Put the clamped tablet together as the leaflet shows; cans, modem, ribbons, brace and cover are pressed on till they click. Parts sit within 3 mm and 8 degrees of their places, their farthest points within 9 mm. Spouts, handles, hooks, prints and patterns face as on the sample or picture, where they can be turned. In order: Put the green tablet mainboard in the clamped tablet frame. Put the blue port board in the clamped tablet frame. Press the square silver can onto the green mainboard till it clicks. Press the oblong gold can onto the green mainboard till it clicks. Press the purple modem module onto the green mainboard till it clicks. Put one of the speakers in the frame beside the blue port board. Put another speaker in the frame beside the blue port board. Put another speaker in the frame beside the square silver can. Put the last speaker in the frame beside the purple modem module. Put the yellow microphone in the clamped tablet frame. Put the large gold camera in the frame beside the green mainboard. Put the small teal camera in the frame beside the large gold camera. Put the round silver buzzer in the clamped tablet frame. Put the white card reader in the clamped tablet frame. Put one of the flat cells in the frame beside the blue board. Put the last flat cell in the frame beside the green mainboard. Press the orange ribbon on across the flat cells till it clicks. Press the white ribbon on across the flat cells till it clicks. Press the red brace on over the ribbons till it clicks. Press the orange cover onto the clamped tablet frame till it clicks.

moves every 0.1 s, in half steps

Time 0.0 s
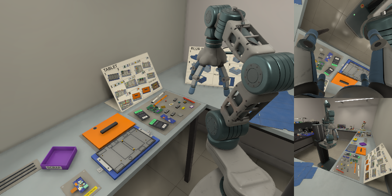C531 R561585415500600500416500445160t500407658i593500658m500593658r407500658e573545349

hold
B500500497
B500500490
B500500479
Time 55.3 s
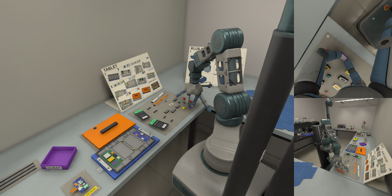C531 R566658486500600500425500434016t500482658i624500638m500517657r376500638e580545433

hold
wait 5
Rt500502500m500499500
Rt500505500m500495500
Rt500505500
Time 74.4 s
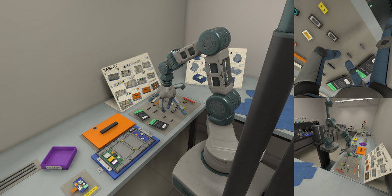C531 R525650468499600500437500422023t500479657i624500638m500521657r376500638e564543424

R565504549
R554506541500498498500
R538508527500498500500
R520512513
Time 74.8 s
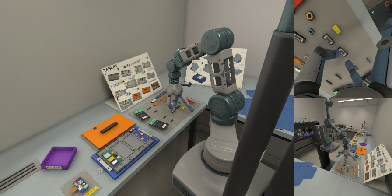C531 R535651476500600500439500421023t500479657i624500638m500521657r376500638e568544427

R507510505
R500506502
hold
hold
hold
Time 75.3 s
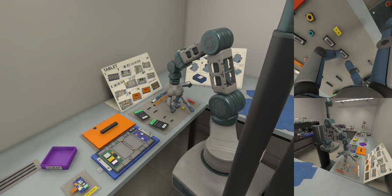C531 R535652476500600500439500421023t500479657i624500638m500521657r376500638e568544428

R500512500
R500522500
R500524500
R500518498
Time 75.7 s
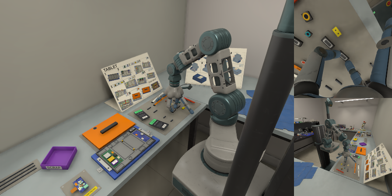C531 R535656476500600500439500421023t500479657i624500638m500521657r376500638e567545430

hold
hold
R500500500
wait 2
Rt500504500m500496500
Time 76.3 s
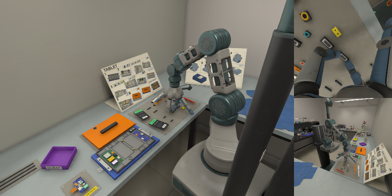C531 R535657476500600500439500421023t500479657i624500638m500521657r376500638e567545431

hold
Rt500504500m500496500
Rt500505500m500496500
Rt500501500m500499500
Rt500503498i499500501m500494497r503500502
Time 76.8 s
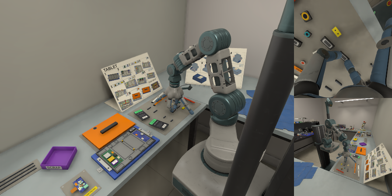C531 R535657476500600500439500421016t500483658i624500638m500518658r376500638e567545430

Rt500504497i495500504m500492496r507500506
Ri493500506
Ri493500506r507500505
Ri493500505r507500505
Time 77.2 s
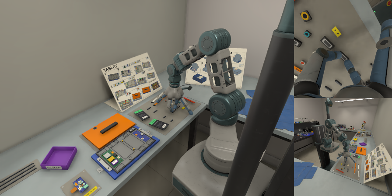C531 R535657476500600500439500421016t500482657i618500644m500518657r383500644e567545430

Ri493500505r507500505
R500500500i494500504r506500504
R500492500i493500505r506500504
R498480498i493500504r506500504
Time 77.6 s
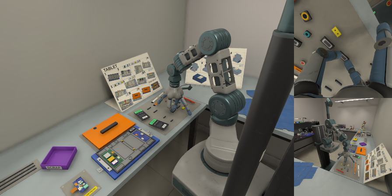C531 R535656476500600500439500421016t500482657i610500649m500518657r391500649e567545430

R488464490
R473458477r505500503
R452466458i497500502
R438480437500502500500
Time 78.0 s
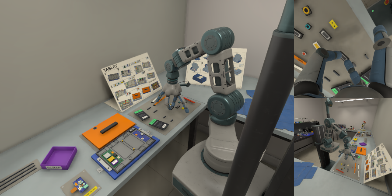C531 R530649471500600500439500421016t500482657i604500652m500518657r396500653e567543425

R435492418500504500500
R439498407498504500500
R441500403498504500500
R441500403
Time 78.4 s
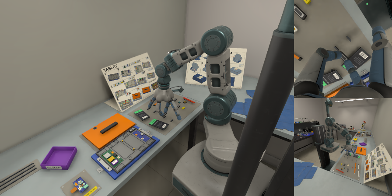C531 R516648453500600500437500423016t500482657i602500654m500518657r397500653e564541418

R442500401500502500500
R444500401498504500500
R446500400
R450500400498502500500
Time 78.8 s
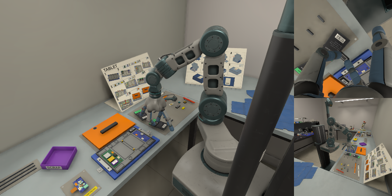C531 R504648432500600500435500424016t500482657i602500654m500518657r397500653e560540413

R462502402500502500500
R473504406500504500500
R483508422
R490512441498502502500
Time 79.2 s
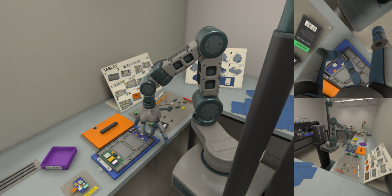C531 R498648414500600501433501426016t500482657i602500654m500518657r397500653e555540410

R493516466498502502500
R498516488498502500500
hold
hold
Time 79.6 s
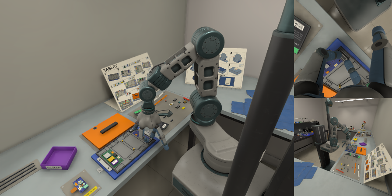C531 R497652408500600500432500427016t500482657i602500654m500518657r397500653e552540409

hold
R500504500
R500508500
R500510500
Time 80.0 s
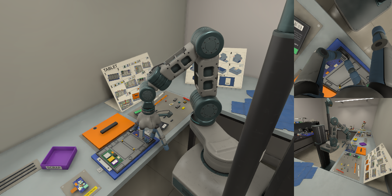C531 R497652408500600500432500427016t500482657i602500654m500518657r397500653e552540409

hold
R500504500
hold
hold
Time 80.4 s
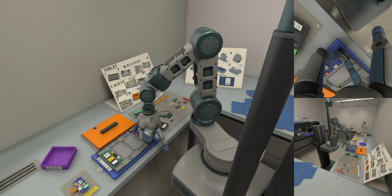C531 R497653408500600500432500426016t500482657i602500654m500518657r397500653e551540409

Ri501500499
Rt500503498i506500496m500495497r495500497
Rt500499500i513500491m500500499r486500491
Rt500497500i517500488m500503500r486500490
Rt500497501i514500490m500504501r486500490
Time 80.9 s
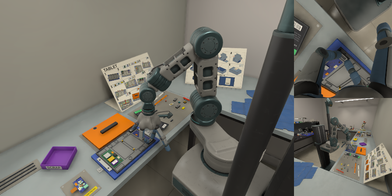C531 R497653408500600500432500426017t500481657i614500646m500518657r387500646e551540409

Rt500497501i509500493r491500493
Rt500498501i505500495r493500495
Rt500498500
R500498502r498500498
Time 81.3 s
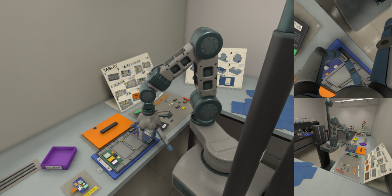C531 R497653408500600500432500426023t500479658i623500639m500521658r377500639e551540409

R500490502
R501482506t500501500
R504482527
R508488552
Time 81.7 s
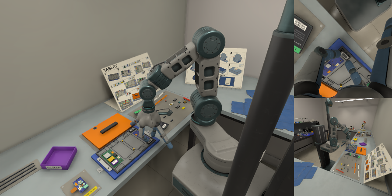C531 R497651410500600500432500426023t500479657i624500638m500521658r376500638e553540410

R515494578
R523496593e521504522
R536498599
R548500599
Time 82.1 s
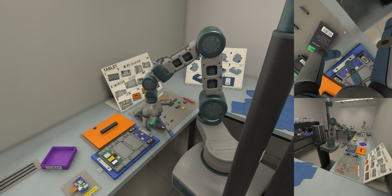C531 R502650429500600499432500426023t500479657i624500638m500521658r376500638e557541414

R553500596502498500500
R557500595
R559500595
R559500595
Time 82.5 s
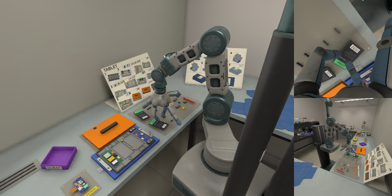C531 R514650449500600500433500426023t500479657i624500638m500521658r376500638e563541418

R559500595500500500500
R561500595500498500500
R559500595
R559500593
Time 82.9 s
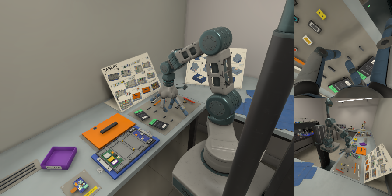C531 R527650469500600499434499425023t500479657i624500638m500521658r376500638e566543425

R563500584
R563502571
R558504552502498500500
R546508538
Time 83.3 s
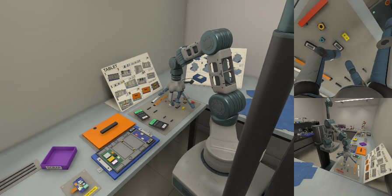C531 R540650485500600499434499425023t500479657i624500638m500521658r376500638e569546432

R529510521
R512512510
R504508503
hold
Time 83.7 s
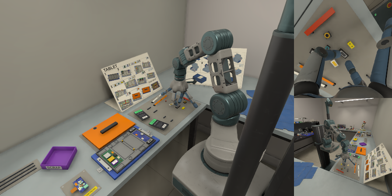C531 R544652488500600500435499424023t500479657i624500638m500521658r376500638e571547434

hold
hold
R498512500
R500524500
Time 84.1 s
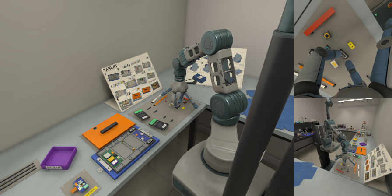C531 R544654488500600500435500424023t500479657i624500638m500521658r376500638e570547435

R500524498
R500516500
R500508498
R500504500
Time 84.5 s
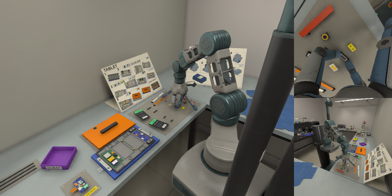C531 R544657487500600500435500424023t500479657i624500638m500521658r376500638e569548436

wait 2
Rt500505500m500494500
hold
Rt500505500m500494500
Rt500501500m500494500
